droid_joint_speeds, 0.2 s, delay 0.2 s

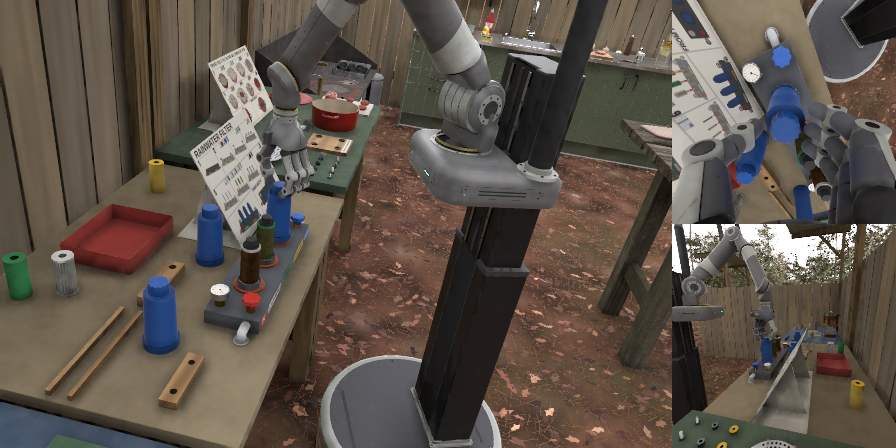R joints -21 36 -43 125 33 41 164, 476 -120 212, 0 0 -100, -67 74 0, 56, tips 0 -40 176, 30 38 178, 0 39 178, -30 38 178. Torso joints 932. Base. Camera 595 1159 813, -19 -86 -48, -98 15 12

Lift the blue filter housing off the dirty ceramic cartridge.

[0.00, 0.00, 0.00, 0.00, 0.01, 0.00, 0.01, 0.78, 0.000, 0.049, 0.000, 0.000, -0.048, 0.000, 0.000, -0.050, 0.000, 0.000, -0.049, 0.000, 0.000, 0.000, 0.000, 0.00]
